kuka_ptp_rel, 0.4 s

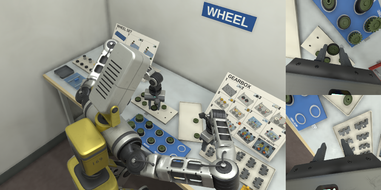R joints 124 56 -122 109 -74 82 -46, 416 -265 121, 0 0 -100, 100 5 0, 48. L joints 119 31 -118 113 109 -70 118, 386 108 94, 0 0 -100, -72 70 0, 39. Torso joints 321. Base. Camera -215 -588 1045, 44 59 -68, 80 -59 0

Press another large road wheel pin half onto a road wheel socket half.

R: PTP_REL {A1 0.01, A2 -0.05, A3 0.01, A4 -0.02, A5 0.03, A6 0.02, A7 0.02}
L: PTP_REL {A1 -0.57, A2 -13.92, A3 4.30, A4 -0.60, A5 2.00, A6 2.80, A7 12.84}
L: GRIP(28.8)
